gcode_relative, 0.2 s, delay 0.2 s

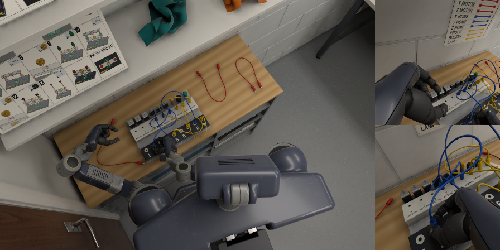R 389 163 69, 40 66 -64, 86 -51 0, 2, tips 17 35 124, 17 58 126, 6 45 63, -11 43 56, -22 42 51. L 421 298 259, -2 -72 -69, -100 2 0, 12, tips 15 -28 124, 15 -66 125, 7 -43 74, -10 -40 66, -22 -39 59. Base. Camera -8 133 1444, 31 -10 -95, -30 -96 1

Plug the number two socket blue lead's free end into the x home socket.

T1 G91 G1 X-0.5 Y-0.9 Z-6.8 A0.0 B0.0 C0.0 S0.0
T1 M100 (thumb) 1.1 4.0 -3.0
T1 M100 (index) 1.1 -5.1 -3.1
T2 G91 G1 X-0.1 Y-0.3 Z0.2
